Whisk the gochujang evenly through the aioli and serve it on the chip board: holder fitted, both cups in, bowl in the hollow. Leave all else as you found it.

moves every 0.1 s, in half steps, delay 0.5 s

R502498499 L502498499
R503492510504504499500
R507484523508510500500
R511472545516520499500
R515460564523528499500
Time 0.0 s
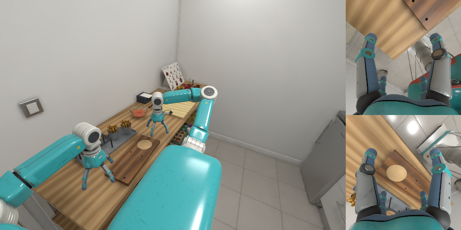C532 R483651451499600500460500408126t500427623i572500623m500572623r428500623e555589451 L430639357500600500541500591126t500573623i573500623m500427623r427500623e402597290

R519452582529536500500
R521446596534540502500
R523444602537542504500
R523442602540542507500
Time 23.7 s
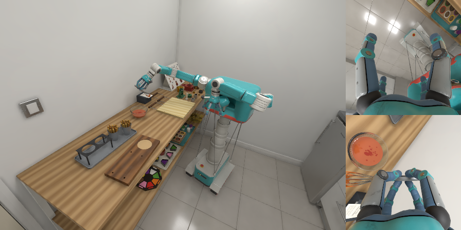C532 R437624555436570469424450541014t500486622i514500622m500514623r486500623e506610630 L581639504500600501424500565126t500573623i573500623m500427623r427500623e637597459

R467580474489500526500i484499491m499482489r519499489
R481580485492500515500i484499491m499482489r519499489
R494574495i484499491m499482489r519499489
R501558502i484498492m499481489r519499489
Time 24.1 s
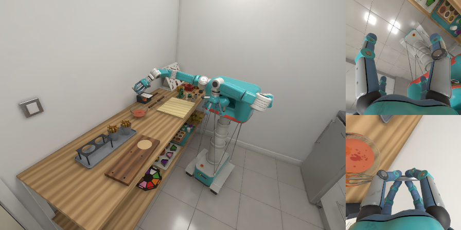C532 R430631550427558465432442546014t500486622i514500622m500513623r486500623e505613630 L581639504500600501424500565126t500573623i573500623m500427623r427500623e637597459

R499542502501500502500i484498492m499481489r519498489
R484528495i484498492m499482489r519498489
R470516492i484498491m499482489r519498489
R475504522i484498491m499482489r519498489
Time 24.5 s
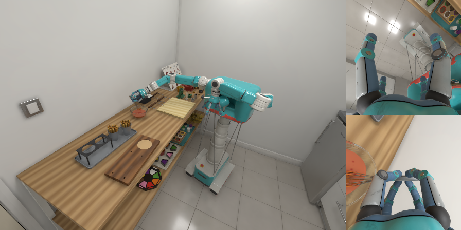C532 R424648544419544461441437550014t500486622i514500622m500513623r486500623e504624628 L581639504500600501424500565126t500573623i573500623m500427623r427500623e637597459

R492496557i484498491m499482489r519498489
R531492562i484498492m499482489r519498489
R567494534i484498492m499482489r519498489
R574496482i484498492m498482489r519498489
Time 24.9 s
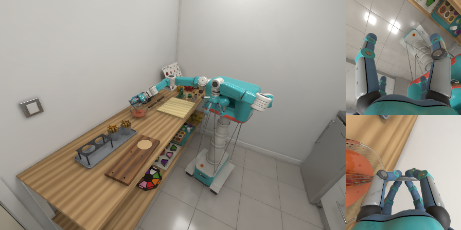C532 R421658544419544461441436550014t500486623i514500622m500513623r486500623e504629626 L581639504500600501424500565126t500573623i573500623m500427623r427500623e637597459

R557498439i484498491m498482489r519498489
R515498418i484498491m498482489r519498489
R474498420i484498491m498482489r519498489
R437498450i484498492m498482489r519498489
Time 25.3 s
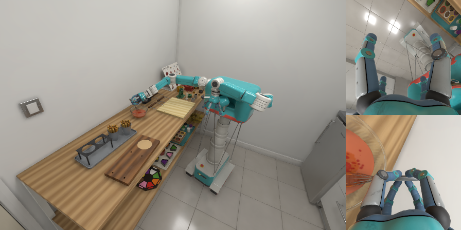C532 R423658553419544461441436550014t500486622i514500622m500513623r486500623e505627632 L581639504500600500424500565126t500573623i573500623m500427623r427500623e637597459

R419498489i484498492m498482489r519498489
R428496539500500500500i484498491m498482489r519498489
R454496575i484498491m498482489r519498489
R500494588i484498491m498482489r519498489
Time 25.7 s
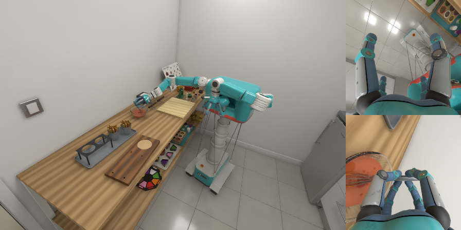C532 R431658540419544461441436550014t500486622i514500622m500513623r486500623e505630629 L581639504500600501424500565126t500573623i573500623m500427623r427500623e637597459

R542494577i484498491m498482489r519498489
R573494541i484498492m498482489r519498489
R585496497i484498492m498482489r519498489
R567498452i484498492m498482489r519498489
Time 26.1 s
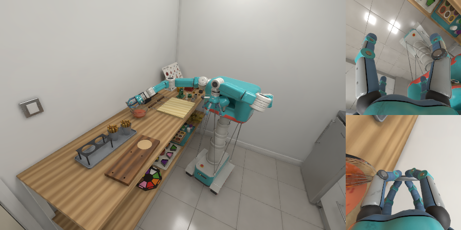C532 R415658541419544461441436550014t500486623i514500622m500513623r486500623e502632618 L581639504500600501424500565126t500573623i573500623m500427623r427500623e637597459

R535498422i484498491m498482489r519498489
R490500417i484498491m498482489r519498489
R451498434t500513493i484498491m498482489r519498489
R427496474i484498492m498482490r519498489
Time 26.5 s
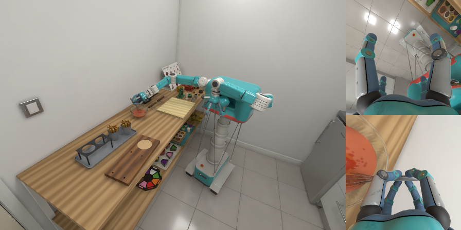C532 R426658553419544461441436550014t500486623i514500622m500513623r486500623e506627634 L581639504500600501424500565126t500573623i573500623m500427623r427500623e637597459

R420498518i484498492m498482490r519498489
R443496561i484497492m498482490r519498489
R478496586i484497491m498482489r519498489
R523494583i484497491m498482489r519498489
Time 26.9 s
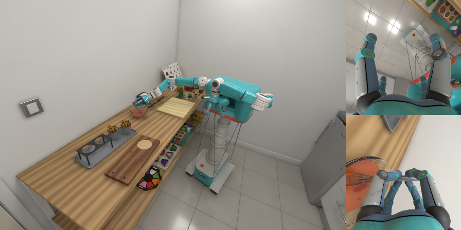C532 R429658538419544461441436550014t500486623i514500622m500513623r486500623e504631626 L581639504500600501424500565126t500573623i573500623m500427623r427500623e637597459

R562494560i484497491m498482489r519497489
R582494515i484497492m498482490r519497489
R581496469i485497492m498482490r519497489
R551498432i485497492m498482490r519497489
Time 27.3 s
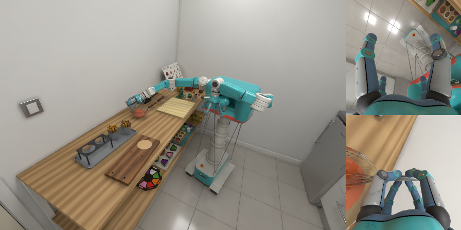C532 R415658541419544461441436550014t500486622i514500622m500514623r486500623e503632620 L581639504500600501424500565126t500573623i573500623m500427623r427500623e637597459

R517498418i484497492m498482490r519497489
R502498443i484497492m498482490r519497489
Ri484497492m498482490r519497489
R502496501i484497491m498482489r519497489
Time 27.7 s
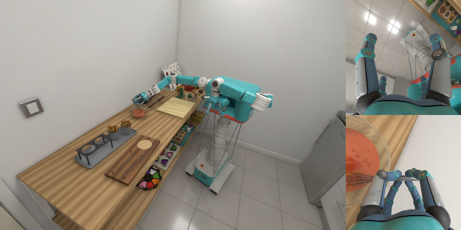C532 R428658552419544461441436550014t500486622i514500622m500514623r486500623e506627635 L581639504500600500424500565126t500573623i573500623m500427623r427500623e637597459

Ri484497491m498482489r519497489
Ri484497491m498482489r519497489
Ri484497492m498482490r519497489
Ri484497492m498482490r519497489
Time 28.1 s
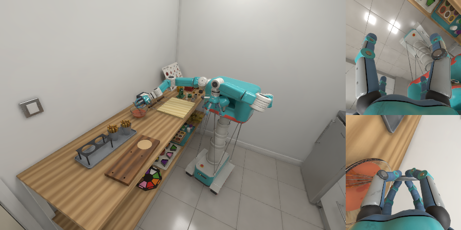C532 R432658539419544461441436550014t500486622i514500623m500513623r486500623e504632627 L581639504500600501424500565126t500573623i573500623m500427623r427500623e637597459

Ri484497492m498482490r519497489
Ri484497492m498482490r519497489
R498498501i484497491m498482490r519497489
R473498487i484497491m498482490r519497489
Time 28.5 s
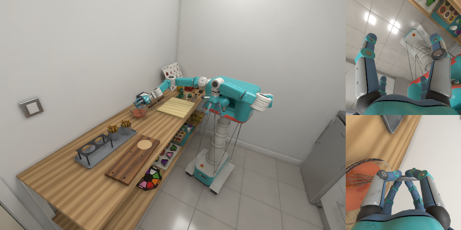C532 R432658539419544461441436550014t500486622i514500622m500513623r486500623e504632626 L581639504500600501424500565126t500573623i573500623m500427623r427500623e637597459

R439498471i484497491m498482490r519497489
R422496490i484497492m498482490r519497489
R424496532i484497492m498482490r519497489
R454494570i484497492m498482490r519497489
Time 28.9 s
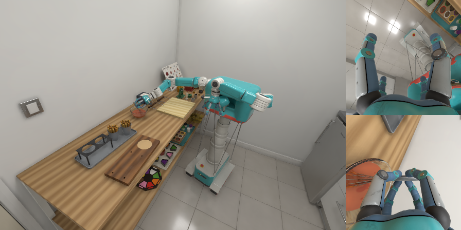C532 R432658539419544461441436550014t500486622i514500623m500513623r486500623e504632626 L581639504500600501424500565126t500573623i573500623m500427623r427500623e637597459

R492494590i484497492m498482490r519497489
R541496567i484497492m498482490r519497489
R579496526i484497492m498482490r519497489
R570496477i484497492m498482490r519497489
